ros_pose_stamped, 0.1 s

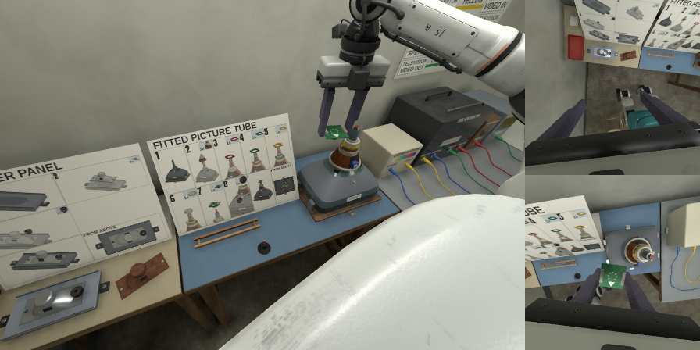R 400 -461 307, 0 1 -100, -52 -85 -1, 55. L 364 242 545, 0 0 -100, 0 -100 0, 128. Base. Head -36 46. Camera 136 -47 616, 56 -40 -72, -58 -81 0
right_pose: {position: {x: 0.4003, y: -0.4607, z: 0.3071}, orientation: {x: -0.963, y: 0.270, z: 0.000, w: 0.003}}
right_gripper: {position: 0.0549}
left_pose: {position: {x: 0.3638, y: 0.2418, z: 0.5447}, orientation: {x: 1.000, y: 0.000, z: 0.000, w: 0.001}}
left_gripper: {position: 0.1280}
base: {forward: 0.0000, left: 0.0000, turn_left: 0.000}
head: {pan: -0.622, tilt: 0.803}

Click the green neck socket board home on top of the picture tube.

right_pose: {position: {x: 0.4002, y: -0.5061, z: 0.3213}, orientation: {x: -0.978, y: 0.209, z: -0.001, w: -0.002}}
right_gripper: {position: 0.0450}
left_pose: {position: {x: 0.3636, y: 0.2417, z: 0.5451}, orientation: {x: 1.000, y: -0.001, z: 0.000, w: 0.001}}
head: {pan: -0.620, tilt: 0.803}
